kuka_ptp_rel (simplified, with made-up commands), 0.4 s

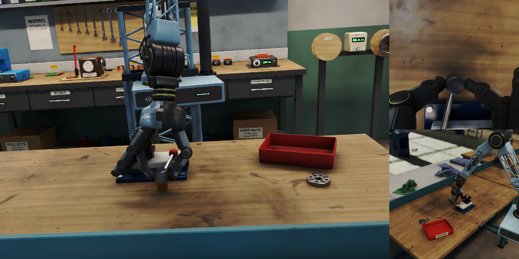R joints -4 30 -5 120 -18 14 116, 699 -43 49, 30 -12 -95, -18 -98 7, 30, tips 0 -27 176, 30 108 170, 0 27 178, -30 103 173. Torso joints 492. Base. Camera 1552 -54 410, -95 11 -29, 13 99 -6

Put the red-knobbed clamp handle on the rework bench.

PTP_REL {A1 0.13, A2 0.06, A3 0.03, A4 0.02, A5 0.02, A6 -0.09, A7 -0.11}
GRIP(33.6)
SET_thumb({thumb_x 0.0, thumb_y -6.2, thumb_z 1.3})
SET_middle({middle_x 0.0, middle_y 9.2, middle_z 1.4})
SET_ring({ring_x 0.0, ring_y 1.3, ring_z 0.5})
